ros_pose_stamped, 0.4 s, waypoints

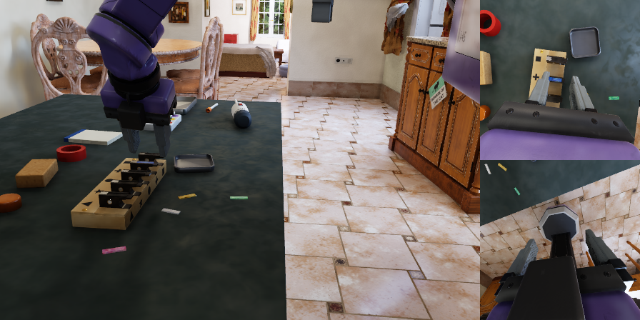R 354 -63 281, 0 0 -100, 0 -100 0, 94. L 606 96 76, 12 -48 -87, -99 -11 -8, 40. Camera 318 694 284, 21 -92 -34, -97 -23 2
right_pose: {position: {x: 0.3537, y: -0.0629, z: 0.2809}, orientation: {x: -1.000, y: 0.000, z: 0.001, w: 0.000}}
right_gripper: {position: 0.0940}
left_pose: {position: {x: 0.6065, y: 0.0964, z: 0.0765}, orientation: {x: 0.713, y: -0.652, z: 0.214, w: 0.142}}
left_gripper: {position: 0.0398}

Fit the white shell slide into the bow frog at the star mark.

right_pose: {position: {x: 0.3530, y: -0.0625, z: 0.2813}, orientation: {x: -1.000, y: 0.000, z: 0.000, w: 0.000}}
left_pose: {position: {x: 0.5453, y: 0.1617, z: 0.0527}, orientation: {x: 0.663, y: -0.703, z: 0.178, w: 0.187}}
